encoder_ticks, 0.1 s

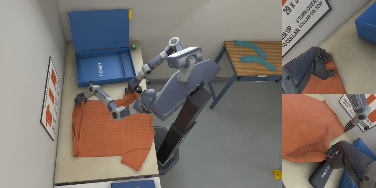R joints 26 77 -126 91 79 -19 -7, 402 4 869, 0 0 -100, 23 97 0, 0, tips 17 46 121, 22 62 125, 4 60 125, -12 57 122, -27 59 109. L joints 28 41 -40 45 -9 -57 63, 623 386 816, 2 2 -100, -63 -78 -2, 37, tips 15 -21 124, 21 -74 125, 4 -74 125, -12 -73 122, -28 -75 109. Torso joints 677. Base. Camera -294 788 2462, 33 -43 -84, -68 -72 10
2346,2928,615,3083,2950,1836,1964,0,17,46,121,22,62,125,4,60,125,-12,57,122,-27,59,109,2367,2510,1598,2556,1942,1397,2768,37,15,-21,124,21,-74,125,4,-74,125,-12,-73,122,-28,-75,109,677,0,0,2048

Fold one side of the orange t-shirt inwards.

2346,2928,616,3082,2952,1836,1963,0,18,64,111,21,46,119,5,54,122,-12,57,122,-27,59,109,2368,2507,1597,2555,1940,1400,2770,23,16,-34,122,21,-68,124,4,-71,124,-12,-69,122,-28,-71,109,677,0,0,2048
